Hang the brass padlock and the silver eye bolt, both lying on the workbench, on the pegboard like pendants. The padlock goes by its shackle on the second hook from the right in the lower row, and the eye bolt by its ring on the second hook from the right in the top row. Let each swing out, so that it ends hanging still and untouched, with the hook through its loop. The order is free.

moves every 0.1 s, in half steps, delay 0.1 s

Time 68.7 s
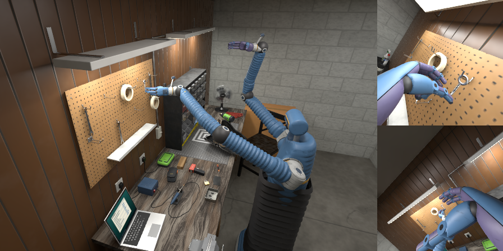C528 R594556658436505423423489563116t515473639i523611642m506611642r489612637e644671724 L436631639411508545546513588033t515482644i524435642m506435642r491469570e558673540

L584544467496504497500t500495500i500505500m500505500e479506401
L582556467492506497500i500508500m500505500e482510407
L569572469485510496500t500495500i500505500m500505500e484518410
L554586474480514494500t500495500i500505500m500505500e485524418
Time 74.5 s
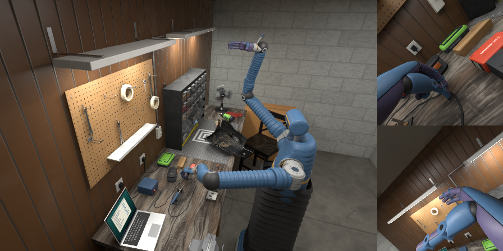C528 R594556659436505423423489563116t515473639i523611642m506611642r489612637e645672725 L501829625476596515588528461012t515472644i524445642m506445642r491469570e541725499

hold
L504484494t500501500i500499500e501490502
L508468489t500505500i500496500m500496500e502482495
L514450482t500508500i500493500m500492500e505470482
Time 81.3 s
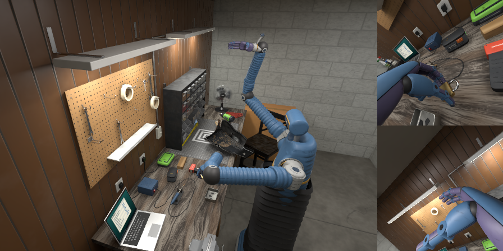C528 R594556659436505423423489563116t515473639i523611642m506611642r489612637e645672725 L536809610492600505595506530039t515489645i523435642m507435642r491464557e542715500

L441406502512488512500e508464480
L443408501512488512500e508466480
L441408502511490510500e508468480
L441408502511490510500e508470485
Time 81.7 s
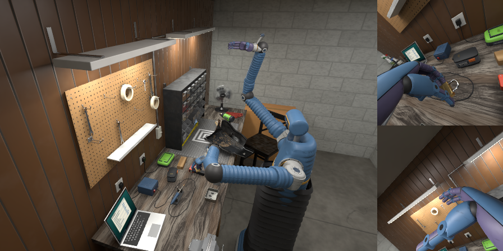C528 R594556659436505423423489563116t515473639i523611642m506611642r489612637e645672725 L522790611484598513592511538039t515489645i523435642m507435642r491464557e544707495

L441408502512488512500e508470489
L441408502512488512500e508472489
L441406502512490512500e507476492
L442408499511490510500e507476497
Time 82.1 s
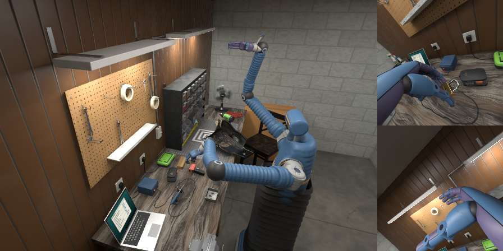C528 R594556659436505423423489563116t515473639i523611642m506611642r489612637e645672725 L509771613475595519587514546039t515489645i523435642m507435642r491464557e546700492

L441408502511490510500t502469500i498517494m499516494e507474497
L443410501512490512500e506476504
L443408501512488512500e505478506
L441406502512488512500e506478508
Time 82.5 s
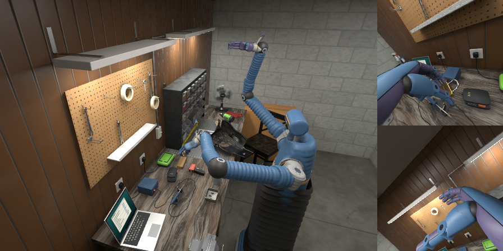C528 R594556659436505423423489563116t515473639i523611642m506611642r489612637e645672725 L495751614466591524582516555039t515489645i524435642m506435642r491464557e548694491

L442410503512490512500e505480511
L443408501512490512500e504480513
L443406501512488512500e504478518
L441408502512488512500e504480522
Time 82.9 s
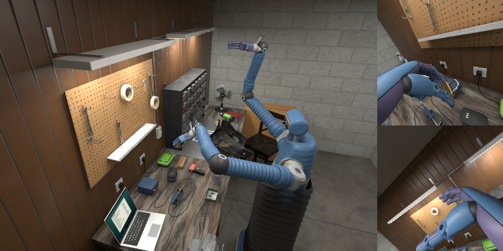C528 R594556659436505423423489563116t515473639i523611642m506611642r489612637e645671725 L482732615457585529576517562039t515489645i524435642m506435642r491464557e549689493

L441410502512490512500e503482525
L443410501512490512500e502484528
L443408501512488512500e502482532
L444408503512488512500e503482534
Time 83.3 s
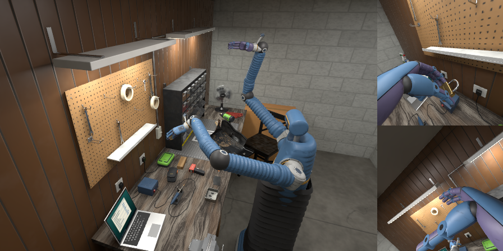C528 R594556659436505423423489563116t515473639i523611642m506611642r489612637e645672725 L468714616448579532569517570039t515489645i524435642m506435642r491464557e551684498

L444408503512490512500e503482539
L443410501512490512500e502484541
L441410502512488512500e503486547
L444408503512488512500e503486552
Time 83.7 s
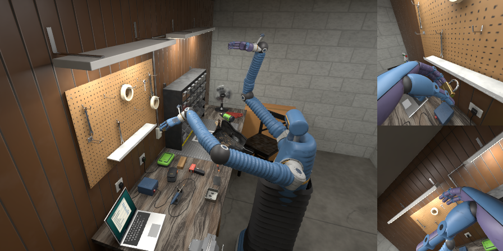C528 R594556659436505423423489563116t515473639i523611642m506611642r489612637e645672725 L455695617440572534562516577039t514489645i524435642m506435642r491464557e552679505

L445412502510490511500e504488554
L449418500510492511500e504488554
L453426500510492511500e505488553
L458432500509492509500e506492555
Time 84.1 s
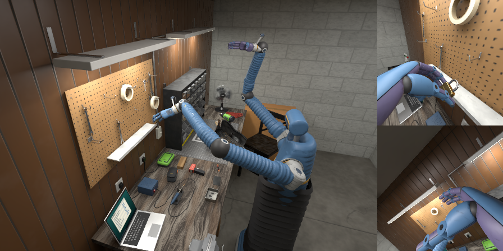C528 R594556659436505423423489563116t515473639i523611642m506611642r489612637e645672725 L443678618433566535556514582039t514489645i524435642m506435642r491464557e553676515

L464440499505494506500e505494553
L471448499505496506500e505496548
L479460497504496505500t501469500i498516495m499515494
L486472498504498503500
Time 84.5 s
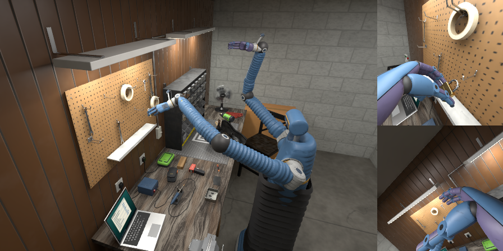C528 R594556659436505423423489563116t515473639i523611642m506611642r489612637e645672724 L436667619430562534553513584039t514489645i524435642m506435643r491464557e555674523

hold
L500492496
L505496496501498502500
hold
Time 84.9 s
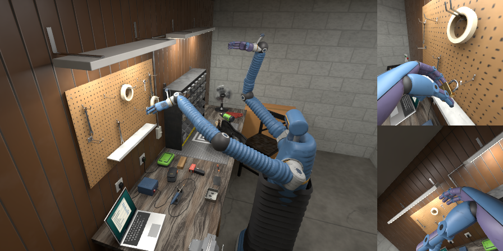C528 R594556659436505423423489563116t515473639i523611642m506611642r489612637e645671724 L435665619429561534552513585039t513489644i524435643m505435643r491464557e555673525

L503496496
hold
L501494497
L491488500
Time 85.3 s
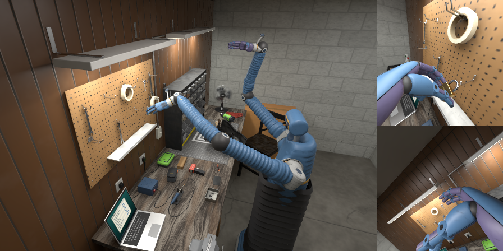C528 R594556659436505423423489563116t515473639i523611642m506611642r489612637e645672724 L434665619429561534552513585039t513489644i524435643m505435643r491464557e555673525

L480482501498502501500t504470500
L476486500
L477492502
L481500502
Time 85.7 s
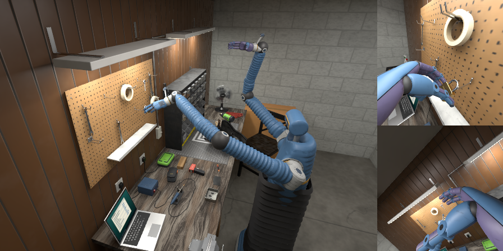C528 R594556659436505423423489563116t515473639i523611642m506611642r489612637e645672724 L430663620429561534552514584039t514489644i524435643m505435643r491464557e555674532

L487502500
L493504499
L496506497
L498508496
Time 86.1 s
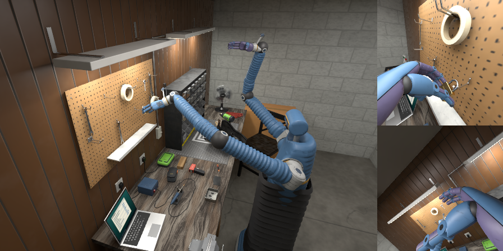C528 R594556659436505423423489563116t515473639i523611642m506611642r489612637e645671724 L427665621429561534552514584039t514489644i524435643m505435643r491464557e555676534

L498506496
L499506498
L499508498
L497508499
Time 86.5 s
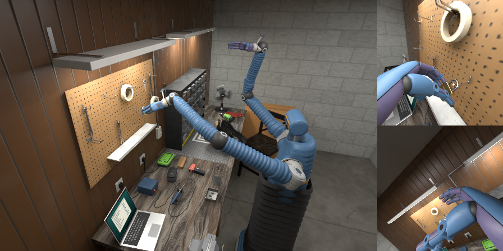C528 R594556659436505423423489563116t515473639i523611642m506611642r489612637e645671724 L426667622429561534552514584039t514489644i524435643m505435643r491464557e554677534

L496508497501500502500
L498508496503500505500e496508506
L498508496506500508500e495508498
L498504496507500510500
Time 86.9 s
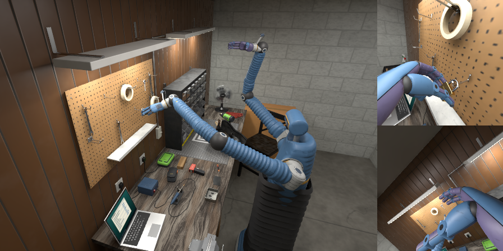C528 R594556659436505423423489563116t515473639i523611642m506611642r489612637e645671724 L425670622427558535552514584039t514489644i524435643m505435643r491464557e554678533

L498504496507500510500
L496506497508498512500t501470501m500516493
L496504500510498511500
L496504502511498513500
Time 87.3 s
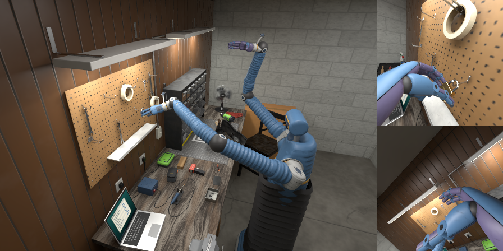C528 R594556659436505423423489563116t515473639i523611642m506611642r489612637e645671725 L423671623422550538550513586039t514489644i524435643m506435643r491464557e552680530

L496502502511496515500
L495504503513494514500
L492502502515494513500
L492504502517494516500
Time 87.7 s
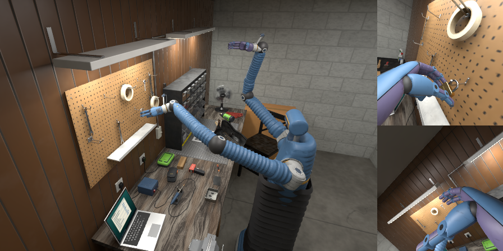C528 R594556659436505423423489563116t515473639i523611642m506611642r489612637e645671725 L421672624416539539546510588039t513489644i524435643m506435643r491464557e551683530

L493506503518494518500
L491508504519494517500e496520524
L491506504519494516500
L495506503516494515500
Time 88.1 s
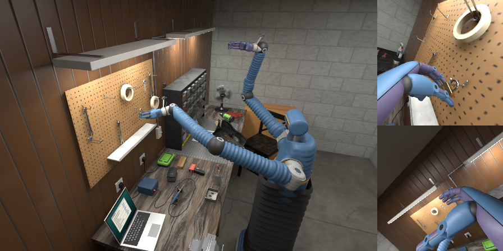C528 R594556659436505423423489563116t515473639i523611642m506611642r489612637e645671724 L418673626411523539541504591039t513489644i524435643m506435643r491464557e550686532

L496506500515496513500t503470500
L497506499511496510500
L498502496508498507500e493526517
hold
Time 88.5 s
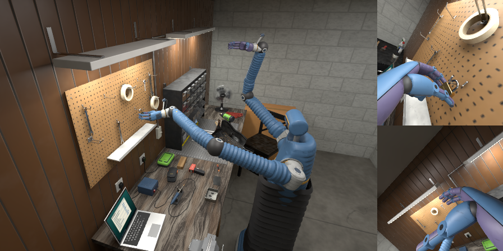C528 R594556659436505423423489563116t515473639i523611642m506611642r489612637e645671724 L417675627408513538538499592039t514489644i524435643m506435643r491464557e549689533

L502498495501500502500
hold
hold
hold
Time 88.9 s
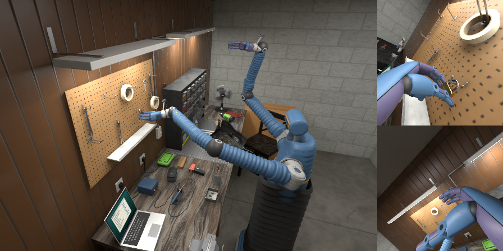C528 R594556659436505423423489563116t515473639i523611642m506611642r489612637e645671725 L417675627408512538538499592039t514489644i524435643m506435643r491464557e549690533

hold
L502496495
L503496492
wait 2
Lt504470501i497517494
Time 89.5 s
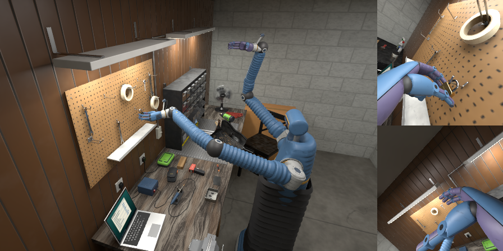C528 R594556659436505423423489563116t515473639i523611642m506611642r489612637e645671724 L417675626408512538538499592039t514489644i524435643m506435643r491464557e549690533

hold
Lt502485501i499509497m500508497
Lt499500500i501500500m500500501
Lt499501500m500499500
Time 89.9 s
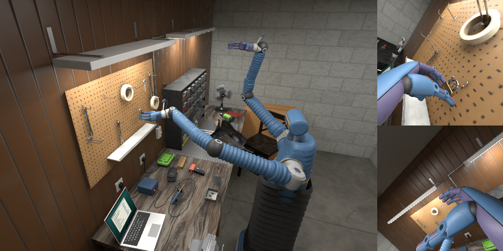C528 R594556659436505423423489563116t515473639i523611642m506611642r489612637e645671725 L417675626408512538538499592040t515489644i524434643m506434643r491464557e549690533

Li500499500
Lt499500500m500499499
L503496496t500501500i500499500
Lt500504499i500496499m500495499r500500501
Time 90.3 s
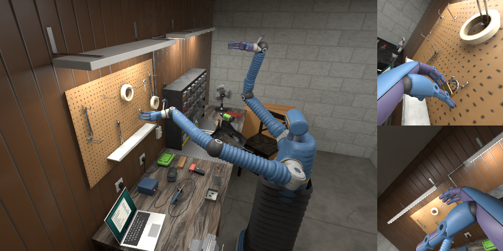C528 R594556659436505423423489563116t515473639i523611642m506611642r489612637e645671724 L417675626408512538538499592044t513492644i524433643m506432643r491464557e549690533

Lt501508498i500490499m500489499r500502506
Lt501508499i500488500m500488500r500502506
Lt501505499i500492500m500493500r500502507
Lt501502500r500502506
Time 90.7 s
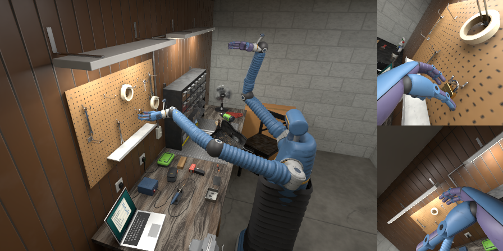C528 R594556659436505423423489563116t515473639i523611642m506611642r489612637e645671724 L417675626408512538538499592063t514499643i524421643m506421642r491466563e549690533

Lt500499500r500502506
L508496494t500498500
L521498488t500498500e489522492
L533498482e485532474
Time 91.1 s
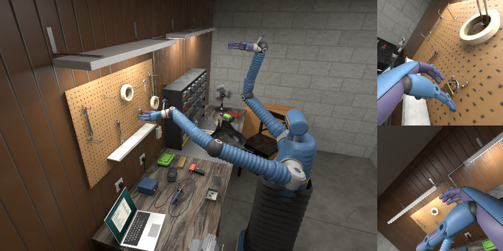C528 R594556659436505423423489563116t515473639i523611642m506611642r489612637e645671724 L418675626408512538538499592063t515498643i524420642m506420642r491468570e548691531

L541502478e484538466
L554502474e482544458
L571510473e479562448
L586512468e478580444
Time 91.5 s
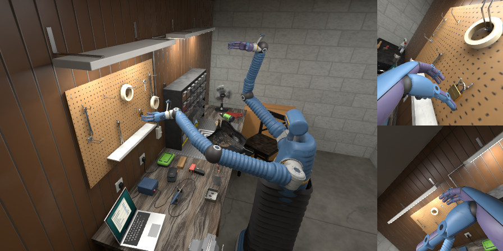C528 R594556659436505423423489563116t515473639i523611642m506611642r489612637e645671724 L428676622408512538538499592062t515497643i524420642m506420642r491468570e545700519

L595514463e479594446
L595514463e485580454
L590514466e493548457
L578512469e498528459
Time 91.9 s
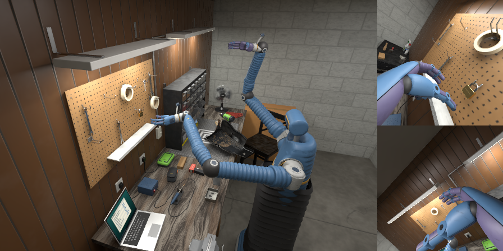C528 R594556659436505423423489563116t515473639i523611642m506611642r489612637e645672725 L447680615408512538538499592062t515497643i524420642m506420642r491468570e542714506

L566508475e501514464
L550508480e500510478
L535506485e500506487
L523504491
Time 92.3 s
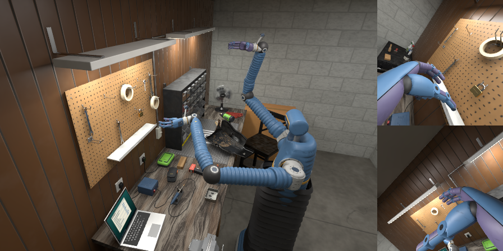C528 R594556659436505423423489563116t515473639i523611642m506611642r489612637e645672725 L460682610408512538538499592062t515497643i524420642m506420642r491468570e542716500

hold
hold
hold
hold
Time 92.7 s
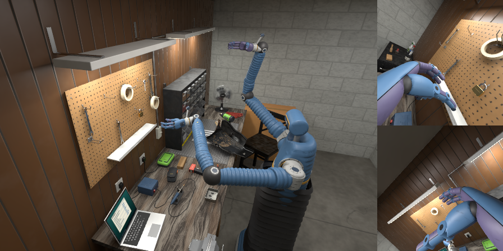C528 R594556659436505423423489563116t515473639i523611642m506611642r489612637e645672725 L462683610408512538538499592062t515497643i524420642m506420642r491468570e542716499

hold
hold
hold
hold
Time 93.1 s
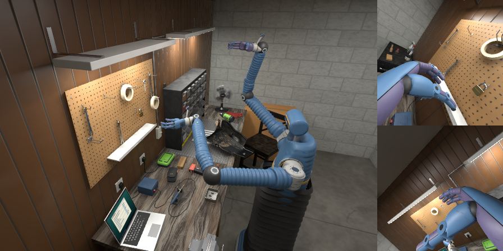C528 R594556659436505423423489563116t515473639i523611642m506611642r489612637e645672725 L462682610408512538538499592062t515497643i524420642m506420642r491468570e542716499

hold
hold
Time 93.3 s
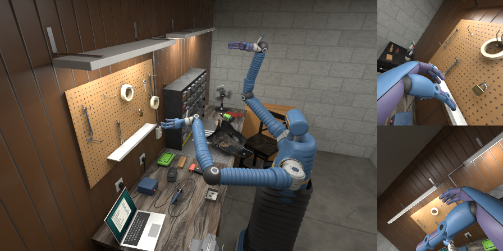C528 R594556659436505423423489563116t515473639i523611642m506611642r489612637e645672725 L462682610408512538538499592062t515497643i524420642m506420642r491468570e542716499

hold
hold
hold
hold
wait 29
done
